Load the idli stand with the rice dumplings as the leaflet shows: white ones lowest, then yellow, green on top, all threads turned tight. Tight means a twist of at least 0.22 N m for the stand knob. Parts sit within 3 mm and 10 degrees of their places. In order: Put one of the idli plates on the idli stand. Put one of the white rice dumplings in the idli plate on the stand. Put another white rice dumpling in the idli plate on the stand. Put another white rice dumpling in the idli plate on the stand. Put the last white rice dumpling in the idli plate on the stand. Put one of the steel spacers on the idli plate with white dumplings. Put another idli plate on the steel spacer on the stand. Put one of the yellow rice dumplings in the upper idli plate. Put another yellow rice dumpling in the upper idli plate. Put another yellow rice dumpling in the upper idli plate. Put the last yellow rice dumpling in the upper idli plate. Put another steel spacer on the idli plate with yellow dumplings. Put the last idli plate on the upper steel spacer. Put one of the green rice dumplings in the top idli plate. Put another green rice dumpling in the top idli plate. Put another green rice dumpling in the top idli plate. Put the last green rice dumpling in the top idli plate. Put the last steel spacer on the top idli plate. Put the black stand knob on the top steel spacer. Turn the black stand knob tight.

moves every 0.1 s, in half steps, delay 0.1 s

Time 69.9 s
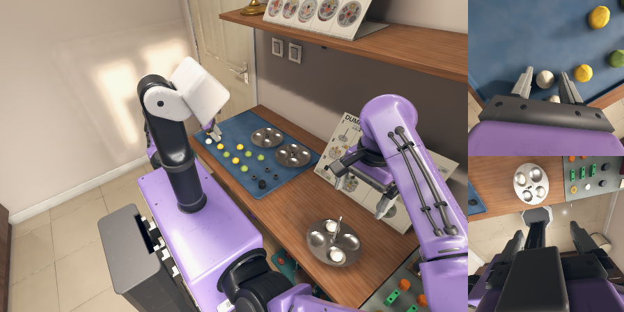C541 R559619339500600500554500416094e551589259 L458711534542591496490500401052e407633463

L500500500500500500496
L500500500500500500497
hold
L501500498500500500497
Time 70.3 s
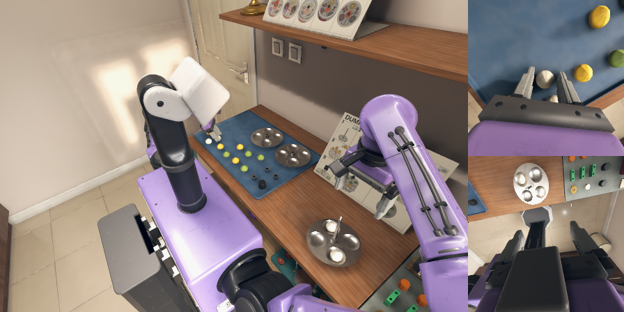C541 R559619339500600500554500416094e551589259 L458711534542591496490500401046e408633463

hold
L500498500500500500497
hold
L500498500500500500497
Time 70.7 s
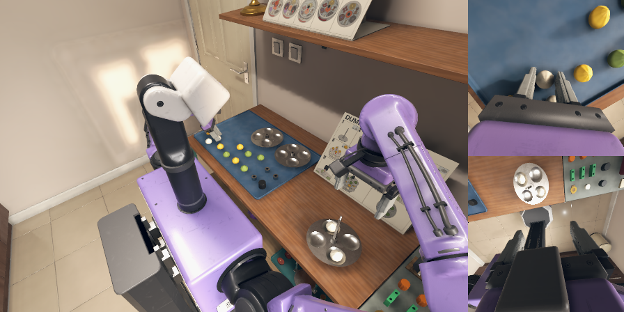C541 R559619339500600500554500416094e551589259 L458711534542591496490500401040e407633463

L500500500
L500500500500500500497
hold
hold
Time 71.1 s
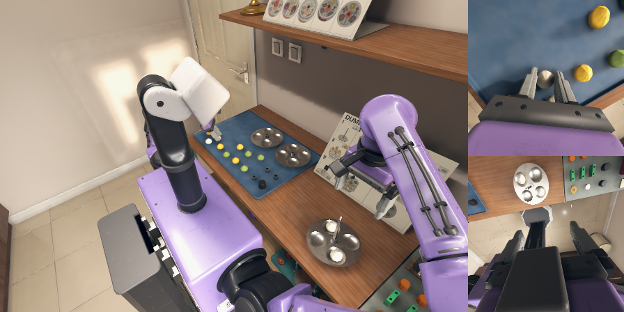C541 R559619339500600500554500416094e551589259 L458711534542591496490500401035e407633463

L500500500500500500497
hold
hold
L501500498500500500497
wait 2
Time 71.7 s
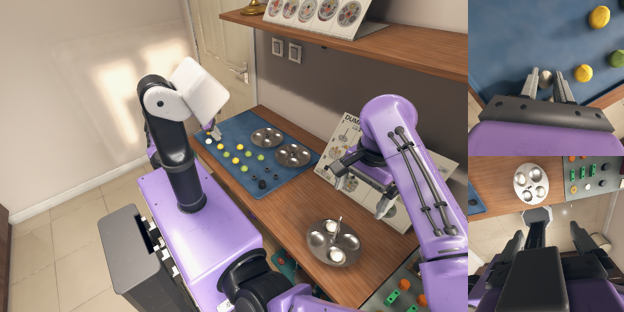C541 R559619339500600500554500416094e551589259 L458711534542591496490500401031e408633463

hold
L500478500500500500497
L501454498
L511422488
L522406472
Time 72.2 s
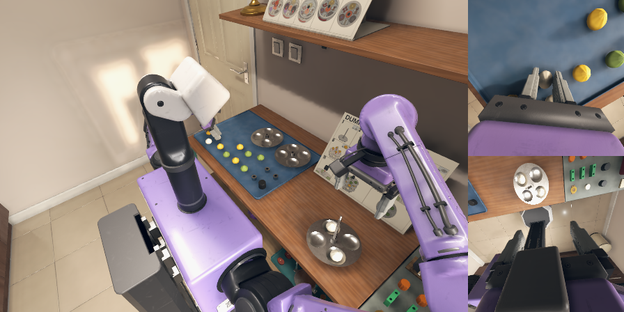C541 R559619340500600500554500416094e551589259 L459708534542591496489500401030e406633462

L547416442500498500500
L568440416500496500500
L585466398500494500500
L593480389500494500500
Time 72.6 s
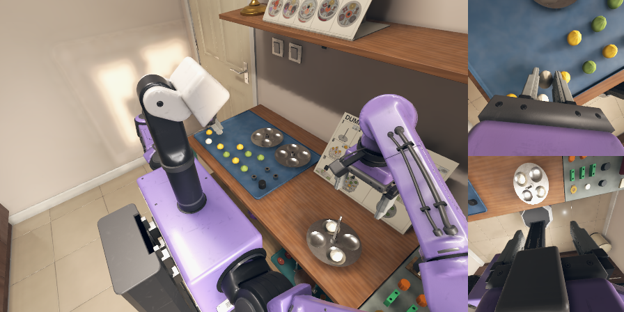C541 R559619339500600500554500416094e551589259 L464696527542591496491500400029e398633458

L596486386500494500500
L595488383498494499500
L595490383498494499500
L593490382498494499500
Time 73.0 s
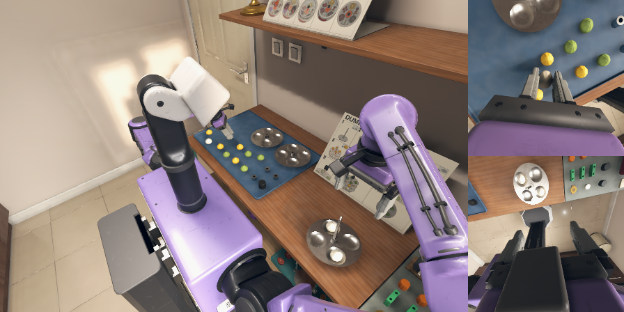C541 R559619339500600500554500416094e551589259 L480693509542591499494501400029e394634455

L593490382498494499500
L591490383498494499500
L589492382
L586492379500494500500
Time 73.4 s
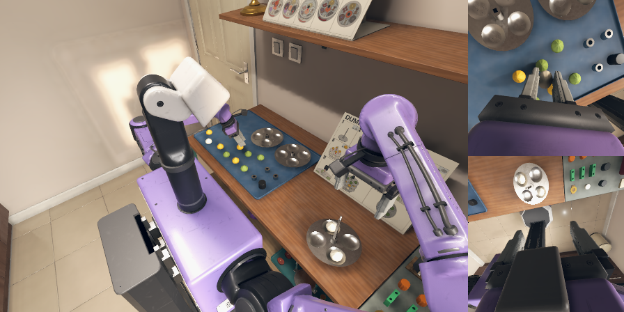C541 R559619339500600500554500416094e551589259 L495691490542591500498500400029e396634456

L584492375500494500500
L582492374500494500500
L577494374498494499500e566484531
Re500504500 L574494371498494499500e576488531
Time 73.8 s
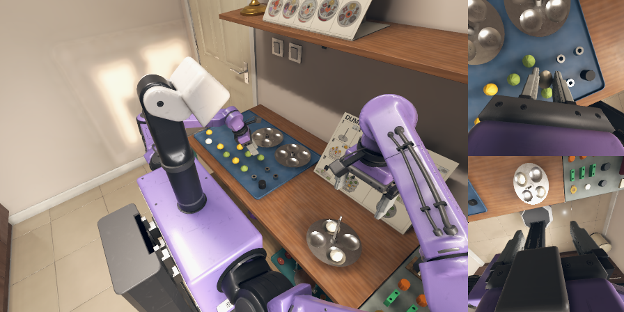C541 R559619339500600500554500416094e551589259 L509690471542591501501501400029e403631461

L571496372498494499500
L569494368498494499500
L568496367498494499500
L564496365500494500500
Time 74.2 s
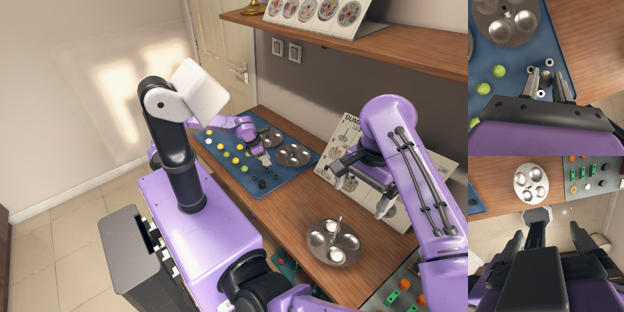C541 R559619339500600500554500416094e551589260 L521689450542591502505500400029e416628465

L561498365500494500500e627486510
L557498364500494500500
L554498362498494499500
L552498361499494497500
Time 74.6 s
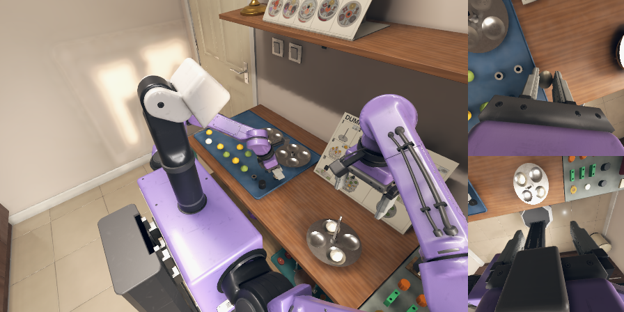C541 R559619339500600500554500416094e551589260 L531689428541591504508501400029e437625468

L550498360
L550500360500494500500
L549500362500494500500
L548500360500494500500e635500428
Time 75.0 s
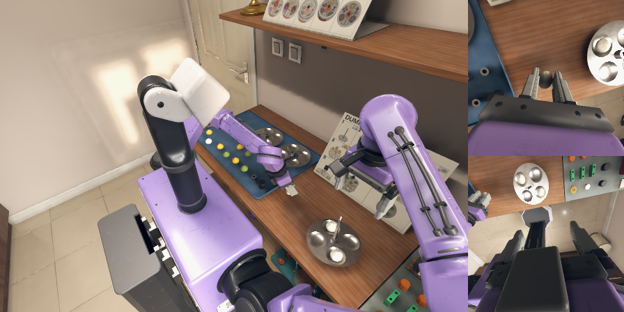C541 R559619339500600500554500416094e551589260 L540689406542591505512500401029e460623463

L548498360498494499500e627504418
L548498360498494499500e620508408
L547502365
L544510373501496498500
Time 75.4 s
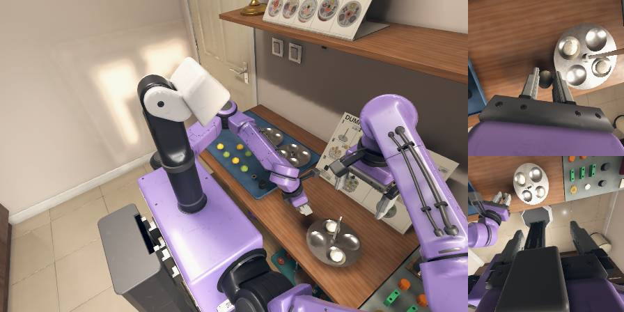C541 R559619339500600500554500416094e552589259 L548689383541591507516500401029e482623450

L534522402
L522532437
L510528471498498499500
hold
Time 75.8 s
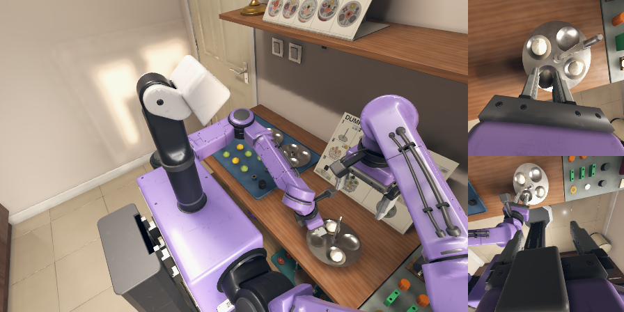C541 R559619339500600500554500416094e552589259 L554692365541591508518501402029e495625435

hold
L500502500
hold
hold
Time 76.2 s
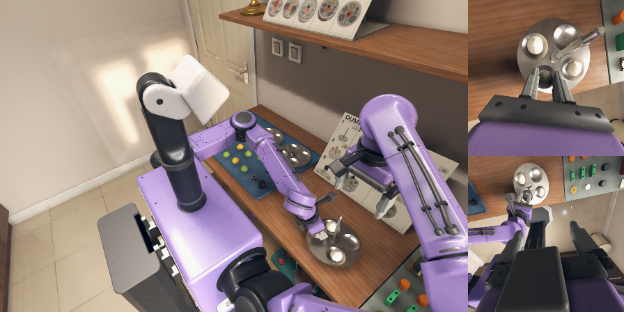C541 R559619339500600500554500416094e552589259 L554694364541591508518500402029e496627434

L500514500
L497528501
L497540501
L498542499
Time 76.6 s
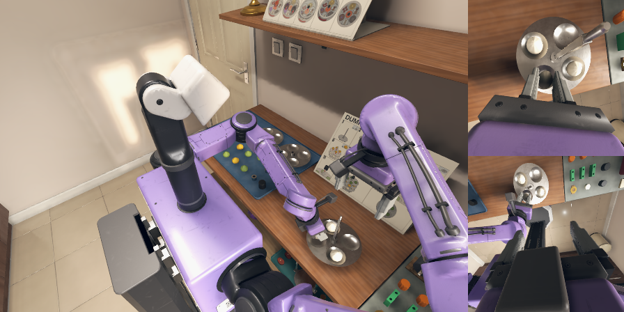C541 R559619339500600500554500416094e552589259 L554696364541591508518500402029e496628434

L500534500
L500524500500500500513
L500514500
hold
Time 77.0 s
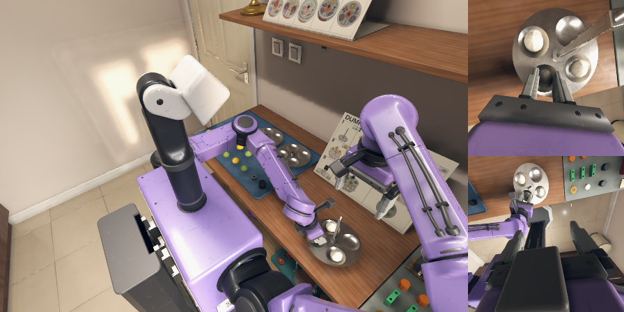C541 R559619339500600500554500416094e552589259 L554701364541591508518500402034e496631433

hold
L500496500
L500480500
L498458503
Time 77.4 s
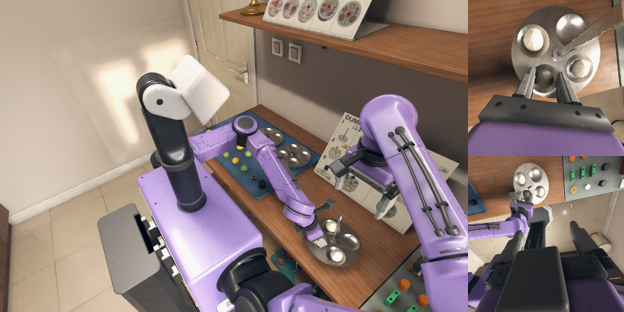C541 R559619339500600500554500416094e552589259 L554702364541591508518500402042e497631433

L486432520
L473420540499498504503
L451434571497496508500
L434462595496494512500
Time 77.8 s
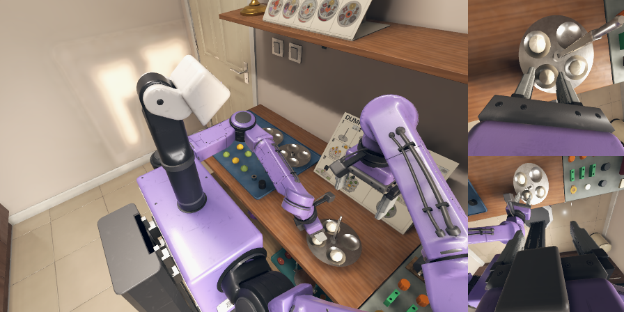C541 R559619339500600500554500416094e552589259 L553693367541591508518500402045e494626436

L422486616497494515500
L418498623497492515500
L415500623497492515500
L413502622497492515503
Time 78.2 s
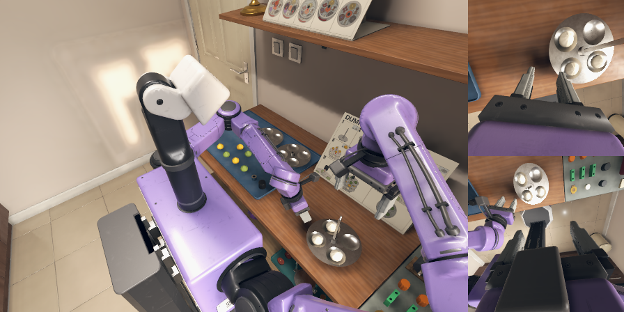C541 R559619339500600500554500416094e552589259 L542689383535593507521499402045e481623451

L413502622497494515500
L413502622496494517500
L415502623496492517500
L415504623496492517500e354508533
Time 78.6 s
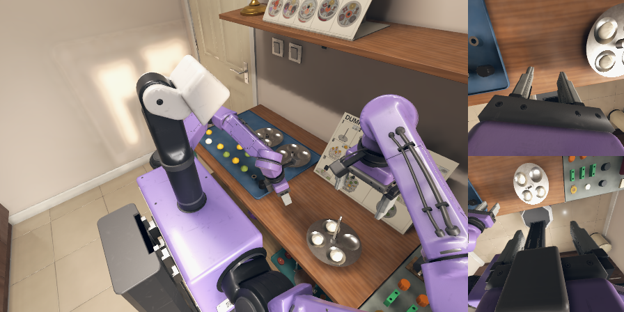C541 R559619339500600500554500416094e552589259 L528689403528596506525499403048e460622463

L415504623497492515500e349514522
L415504623497494515503e356518508
L415504623497494515500
L413506622496492517500
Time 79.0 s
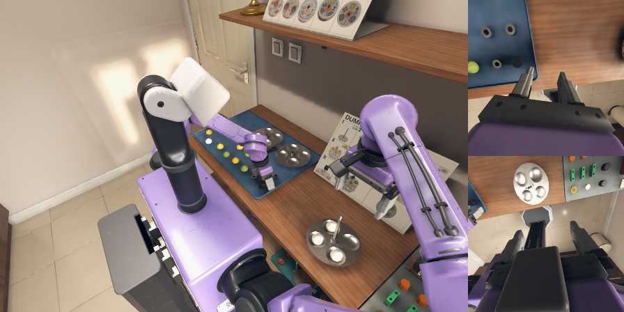C541 R559619339500600500554500416094e552589259 L515689423520598505529499404051e435624468

L414506621496492517500
L414506621496492517500
L415506623497494515500
L415508623497494515500
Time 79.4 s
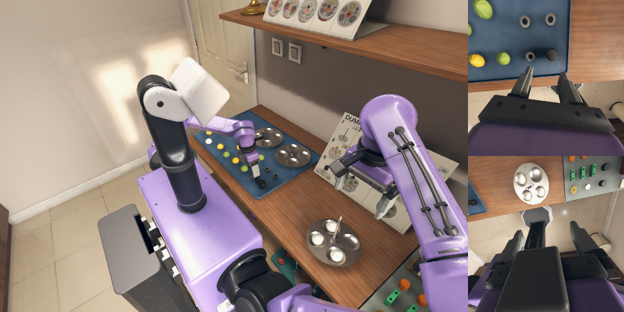C541 R559619339500600500554500416094e552589259 L501690443511599503533499405051e415627465

L415510623495494514500
L415510623494492515500
L415510623494492515500
L415510623494492515500
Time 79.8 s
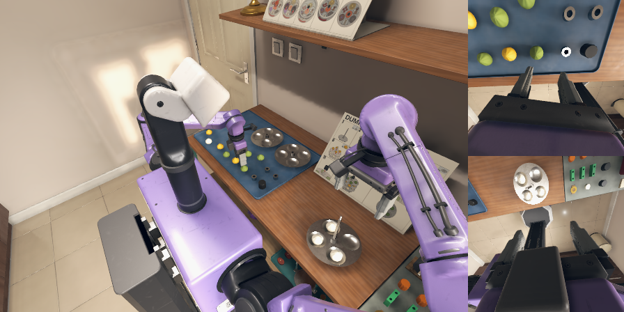C541 R559619339500600500554500416094e552589259 L488691462504600500536499407051e402631460

L415510623494494515500
L415512623495494514500
L413512622497494515500
L412512624497492515500
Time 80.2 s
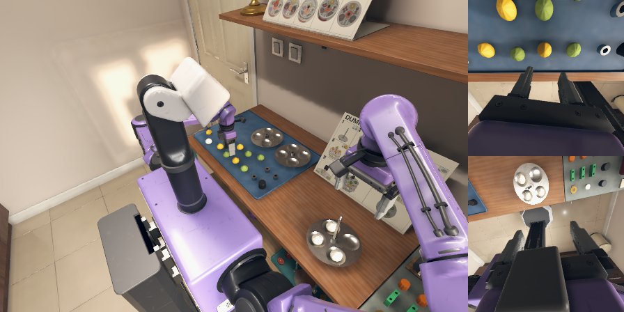C541 R559619339500600500554500416094e552589259 L474692482496600497539498408051e397633457

L413512622496492517500
L415512623494492515500
L415512623494494515500
L415512623495494514500
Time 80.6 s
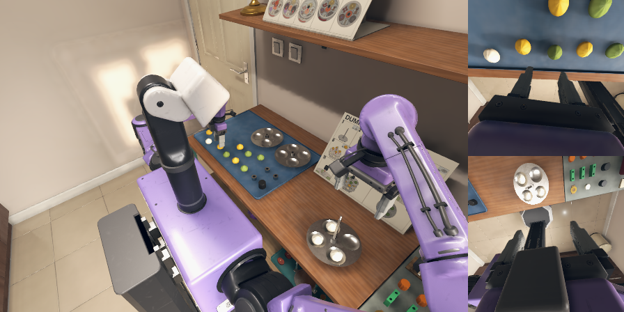C541 R559619339500600500554500416094e552589259 L461694502489599493543499410051e398633458

L417512620497494515500
L421516611498494513500
L437524588498496511500
L456530560500496507500
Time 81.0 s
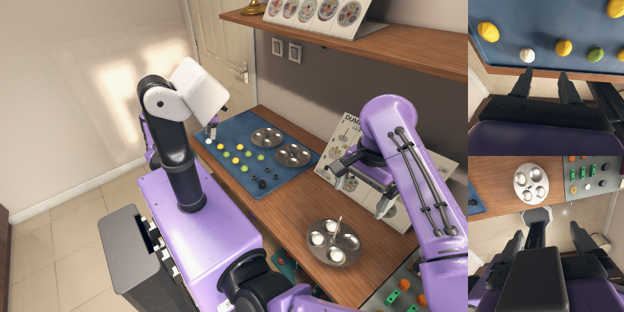C541 R559619339500600500554500416094e552589259 L447696521482598489547499412051e405631462

L476524535501498506500
L489514516
hold
hold
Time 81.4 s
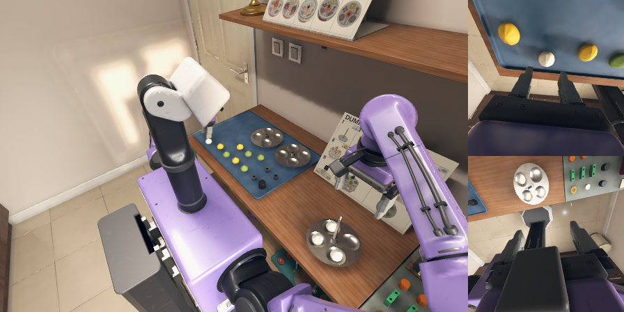C541 R559619339500600500554500416094e552589259 L442700528479597488548500412051e412630464

hold
L500514500
L501530498
L501544498
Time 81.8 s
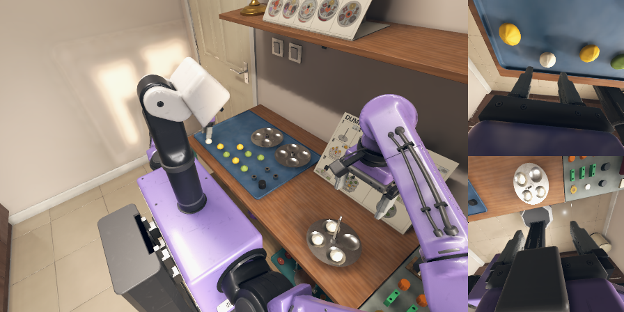C541 R559619339500600500554500416094e552589259 L442701528479597488548500412051e412630464

L500548500
L500546500
L500540500
L500528500
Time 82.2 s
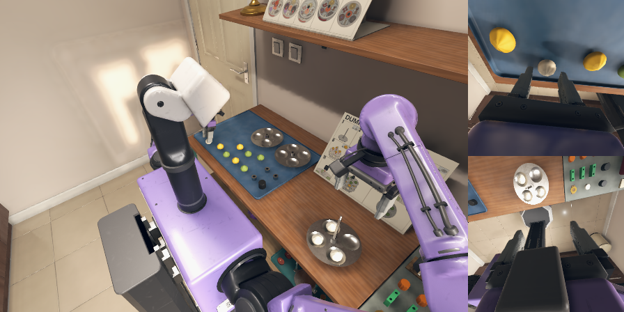C541 R559619339500600500554500416094e552589259 L442709528478597488548500412051e414631465

hold
hold
L500500500500500500497
L500500500500500500496
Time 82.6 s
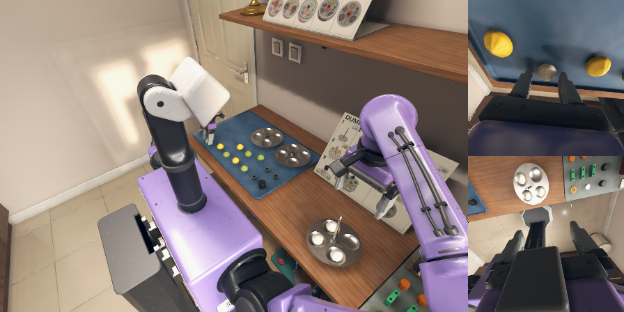C541 R559619339500600500554500416094e552589259 L442712528479597489548500412050e415632465

L500500500500500500497
hold
L500500500500500500497
Le498506499
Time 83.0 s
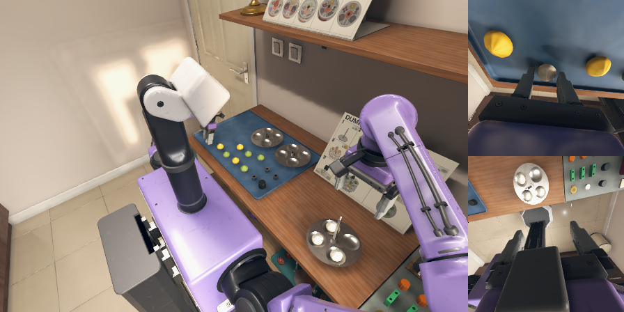C541 R559619339500600500554500416094e552589259 L442712528479597488548500412042e415632465

L500500500500500500497
hold
L501498498500500500497
hold
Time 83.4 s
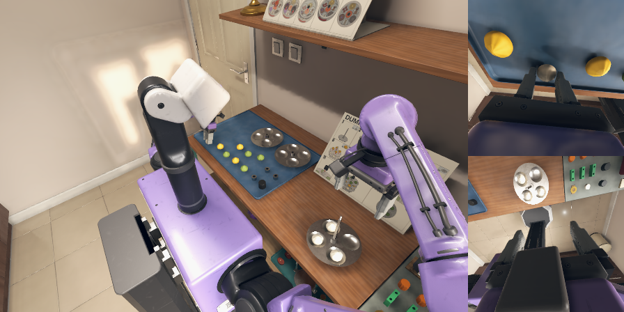C541 R559619339500600500554500416094e551590260 L442712529479597489548500412036e415633465

L500500500500500500497
L500500500
hold
L500500500500500500497
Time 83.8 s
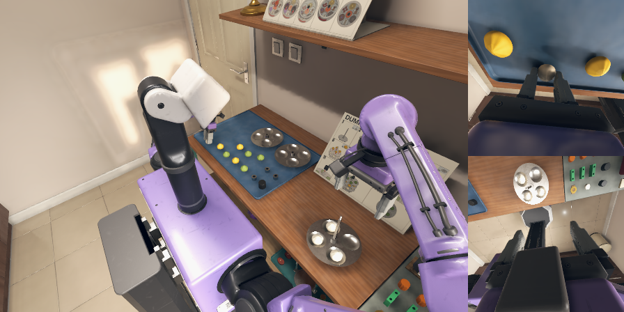C541 R559619339500600500554500416094e551590260 L442712528479597488548500412034e415633465

hold
hold
L500500500500500500497
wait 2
L500478500
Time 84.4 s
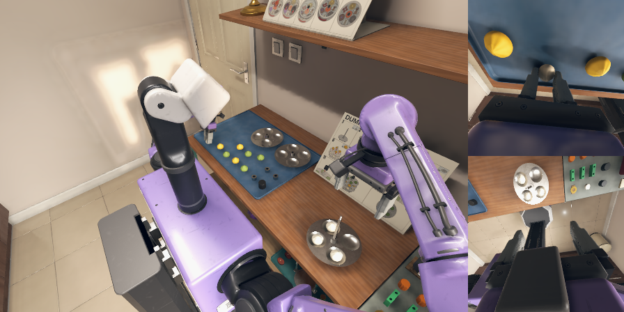C541 R559619339500600500554500416094e551590260 L442712529479597488548500412031e415633465

L502456497500500500497
L511422488
L524406473500502500500
L548416448500504500500
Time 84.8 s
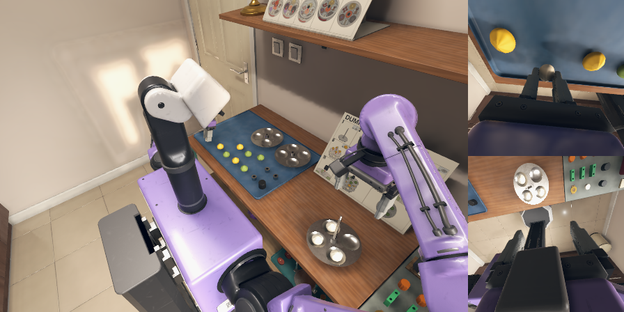C541 R559619340500600500554500416094e551590260 L443706528479597488548500412029e413632464

L572440423500508500500
L590464404499510502500
L599478396499512502500
L601486392497512501500
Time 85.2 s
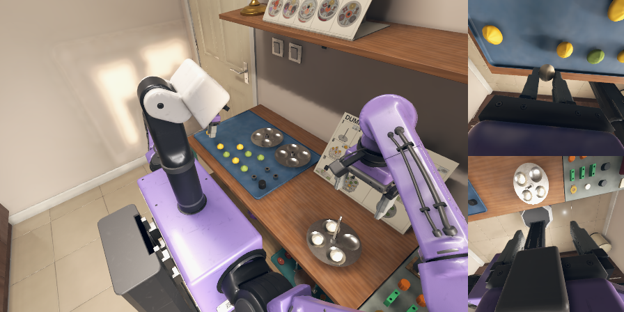C541 R559619339500600500554500416094e551590260 L452695518479597490545501411029e407630463

L602490391498512499500
L600490390498514499500
L602490388498514499500
L602492388498514499500e545490516
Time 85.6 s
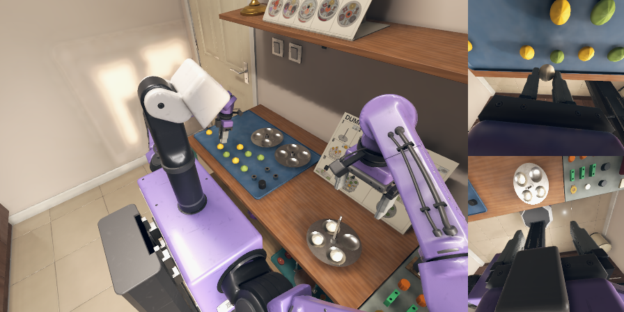C541 R559619339500600500554500416094e551590260 L468693501478597491538501408029e409629463

L603494389500512500500e556490517
L603496389498512499500e564494517
L602498391498512499500
L602498391498512499500
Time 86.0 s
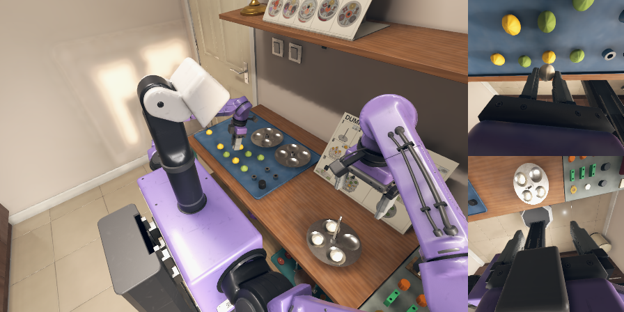C541 R559619339500600500554500416094e552589260 L485692483477597493531501405029e417627466

L602498388498510499500
L603498389498510499500
L602498388498510499500
L602498391498510499500
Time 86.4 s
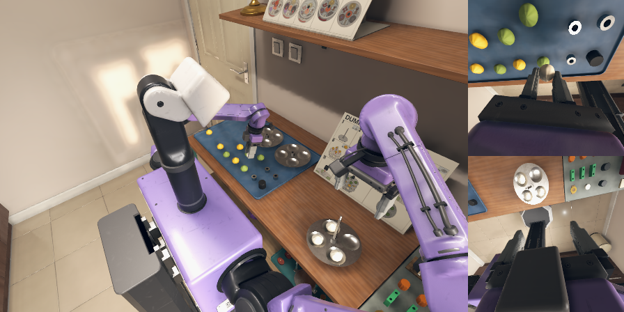C541 R559619339500600500554500416094e552589259 L501691466477597494526501403029e431626468

L602498391500510500500e613502488
L598500393500508500500e613506481
L595500398498508499500e606510476
L578500415498506499500
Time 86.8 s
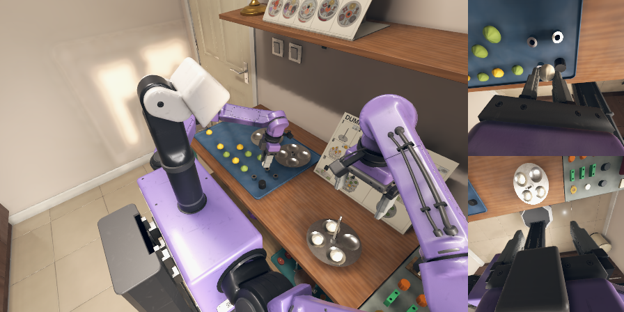C541 R559619339500600500554500416094e552589260 L517691449476597496520501402029e449626466

L560500434
L536502459
hold
hold
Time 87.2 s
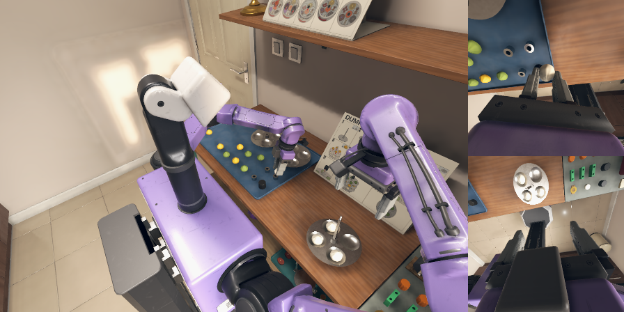C541 R559619339500600500554500416094e552589259 L528691437476597496518500402029e462626462

hold
hold
hold
B500500496
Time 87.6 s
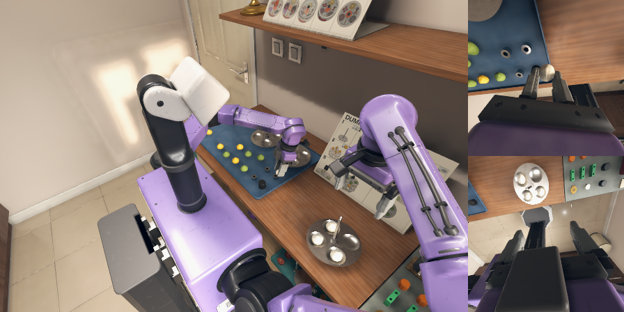C541 R559619339500600500554500416094e552589259 L529691436476597496518500402029e462627462

B500500485
L500500500500502500500 B500500468
R501500496 L502498497 B500500451
L503498495 B500500439
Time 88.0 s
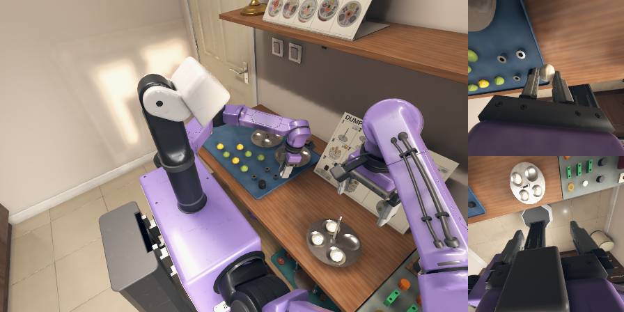C541 R559619333500600500549500413094e548589255 L535691432476597497511500401029e468627462

B500500432
B500500429
L500500500 B500500431
B500500438
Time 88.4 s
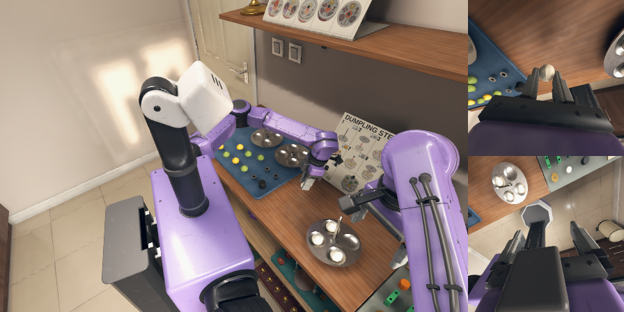C541 R557619312500600500531500405094e532589238 L553691413476597502491500400029e492627456

B500500449
L499500502 B500500464
B500500481
hold
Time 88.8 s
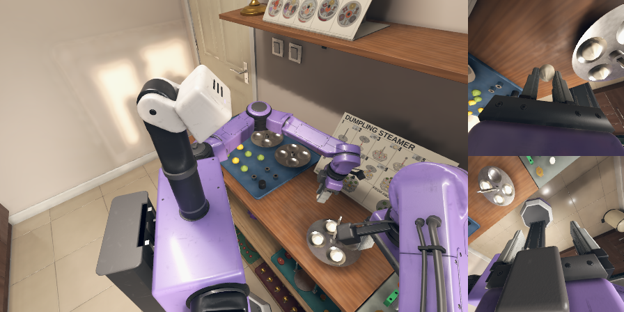C541 R553619298500600500518500402094e516589227 L563691398476597506478500403029e511627449

R501500506 L498500506
R499500504
hold
hold
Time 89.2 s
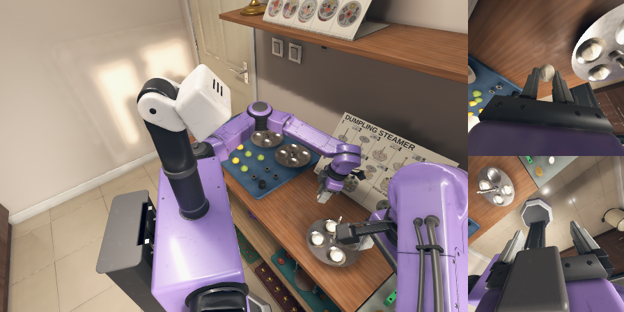C541 R553619298500600500517500401094e515589227 L563691399476597505477500403029e511627448

L502500497
L514498487
L528498473500502500500
L550496452
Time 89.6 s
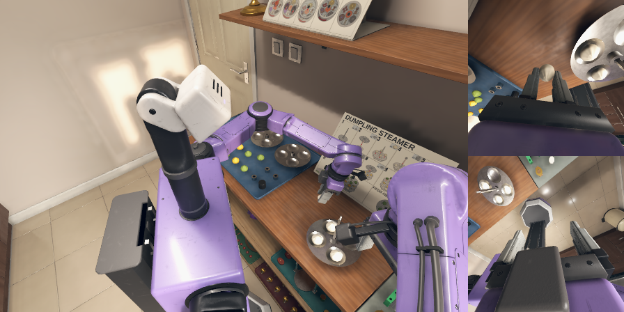C541 R553619298500600500517500402094e515589227 L564691398476597505477500403029e512627448

L568496430500504500500
L580494412500506500500
L581494400501506498500
L569494390501508498500
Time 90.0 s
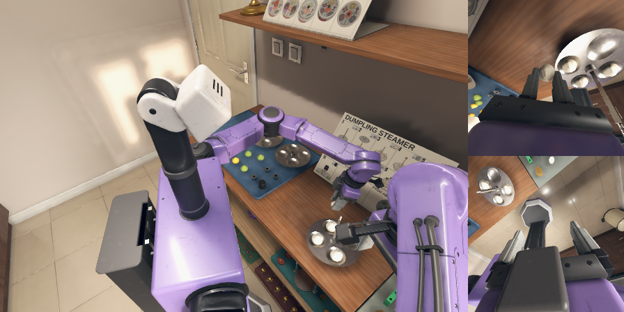C541 R553619298500600500517500402094e515589227 L575690387476597506475500403029e521626437

L547496382499510497500
L513502383499510497500
L482510393499508497500
L470522421
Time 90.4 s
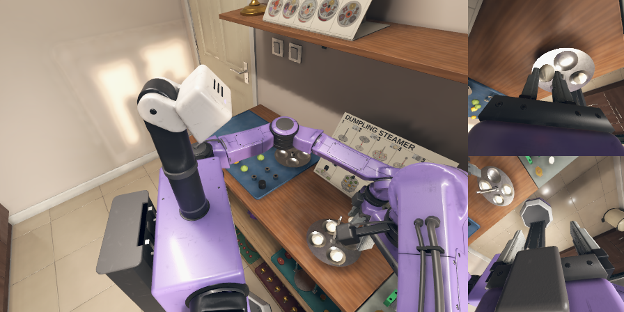C541 R553619298500600500517500402094e515589227 L581690369477597508470500404029e529626419

L474530450498504499500
L485526475
hold
hold
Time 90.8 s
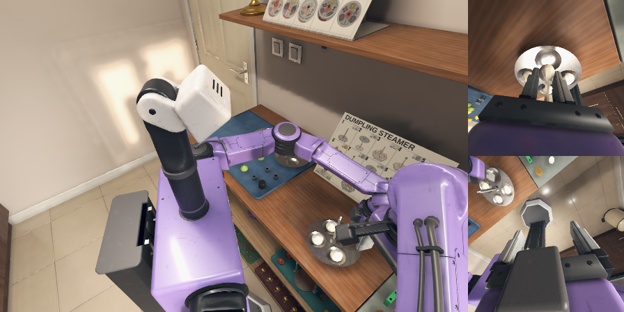C541 R553619298500600500517500402094e515589227 L578694360477597508468500405029e530629414

hold
hold
hold
L501514503
